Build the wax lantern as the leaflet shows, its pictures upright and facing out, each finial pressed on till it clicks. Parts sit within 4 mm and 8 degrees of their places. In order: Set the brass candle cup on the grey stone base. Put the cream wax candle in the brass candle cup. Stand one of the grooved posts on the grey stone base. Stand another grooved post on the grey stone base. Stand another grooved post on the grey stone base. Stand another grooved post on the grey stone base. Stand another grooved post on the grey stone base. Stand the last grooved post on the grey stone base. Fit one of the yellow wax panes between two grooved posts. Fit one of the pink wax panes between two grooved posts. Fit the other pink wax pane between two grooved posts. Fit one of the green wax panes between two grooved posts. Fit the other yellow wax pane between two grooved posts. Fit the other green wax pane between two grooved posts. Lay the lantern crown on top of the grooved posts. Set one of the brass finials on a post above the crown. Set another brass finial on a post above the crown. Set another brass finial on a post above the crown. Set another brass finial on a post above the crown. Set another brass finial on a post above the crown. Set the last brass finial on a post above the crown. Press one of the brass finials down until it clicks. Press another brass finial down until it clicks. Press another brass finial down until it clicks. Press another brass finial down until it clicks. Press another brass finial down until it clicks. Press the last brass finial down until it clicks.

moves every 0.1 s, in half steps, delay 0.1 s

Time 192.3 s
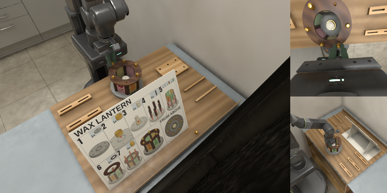C556 R462648399500600500421500439013e441528465

hold
hold
R498514502
R498526502
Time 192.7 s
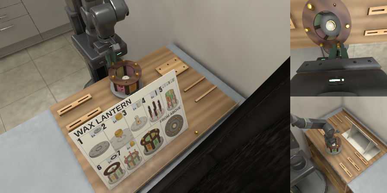C556 R462649399500600500421500439013e441528464

R500526502
R500518502
R500514500
R500514500
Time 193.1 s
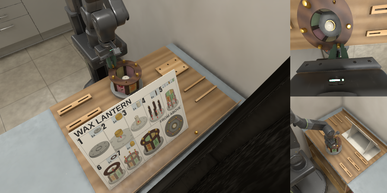C556 R462654399500600500421500439013e443529461

hold
R500502502
hold
hold
R500502502500500500511
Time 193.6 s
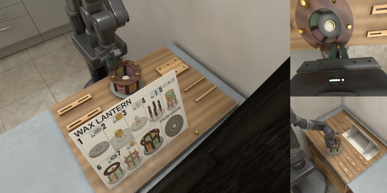C556 R462655399500600500421500439013e444529460

hold
hold
hold
R498496500
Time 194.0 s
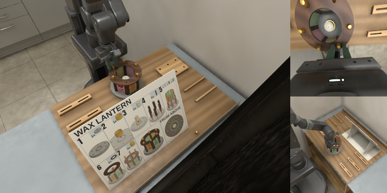C556 R462656399500600500421500439024e444529460

R498476500
R508460500
R546460499498502498500
R588470495498504498504
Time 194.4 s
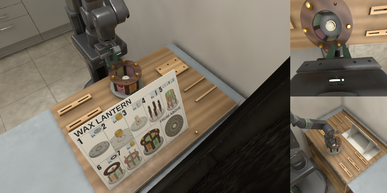C556 R464650399500600500420500439024e442529463

R616478494498504500500
R624480494498504498500
R626480494498504498500
R626480492496504498500
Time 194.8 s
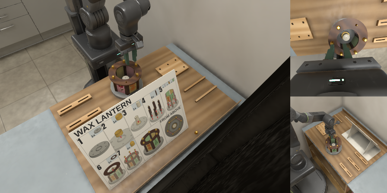C556 R489645398501600498419499442028e448530462

R626482484496504496500
R624480476498504496500
R619478462498506496500
R613478448496506496500
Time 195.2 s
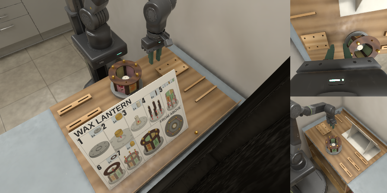C556 R516641394502600495417499445028e460533456

R603478432496506496500
R593478417496504496500
R579478403496504496500
R564478395496506496500
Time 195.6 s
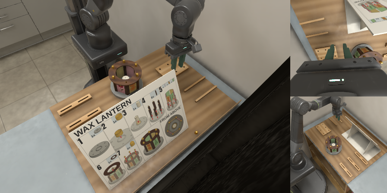C556 R540636375504600492414499448028e479544443

R552478389496506496500
R546480385496504496500
R542480381496504496500
R540484381496504498500
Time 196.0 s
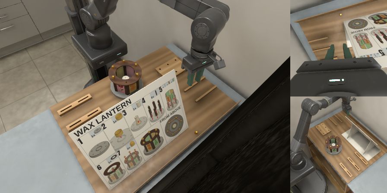C556 R550632353505599491413500451028e488554432

R538504389496504498500
R535530401496504496500
R523566430
R513598460
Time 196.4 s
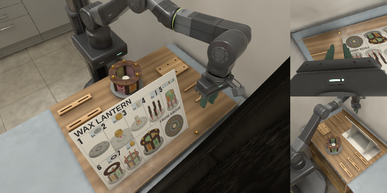C556 R558636331506599489411500454028e499577414

R506618484
R502624496
R498616502
R498602502
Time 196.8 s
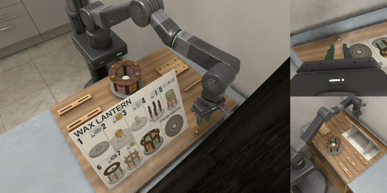C556 R559664327506599488411500454028e503589409

R498574502
R498546502
R498520502
hold
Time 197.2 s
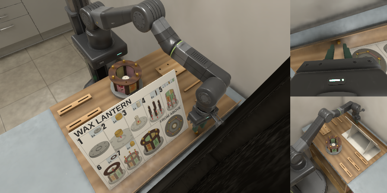C556 R559676327506599488411500454028e504593408

hold
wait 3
R498496502
hold
hold
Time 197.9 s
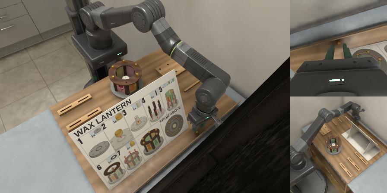C556 R559676327507599488411500454028e504593408

hold
R496514502
R496530500498502500500
R496536500
R500530502
